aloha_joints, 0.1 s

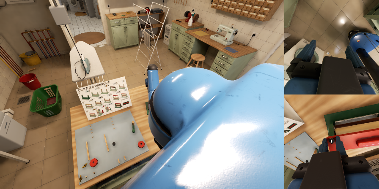R joints 54 41 58 0 -99 -5, 425 -689 1047, 0 0 -100, -75 -66 0, 27. L joints 62 26 71 0 -97 -62, 321 669 977, 0 0 -100, 0 -100 0, 94. Torso joints 841. Base. Head -55 47. Camera 76 -65 1767, 39 -56 -73, -82 -57 0
[1.082, 0.461, 1.237, 0.000, -1.698, -1.082, 1.00, 0.943, 0.719, 1.012, 0.004, -1.734, -0.089, 0.29, 0.841, 0.000, 0.000, 0.000, -0.959, 0.821]

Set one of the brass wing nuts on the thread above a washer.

[1.083, 0.463, 1.234, 0.000, -1.697, -1.083, 1.00, 0.931, 0.676, 1.193, 0.002, -1.825, -0.077, 0.29, 0.841, 0.000, 0.000, 0.000, -0.958, 0.822]
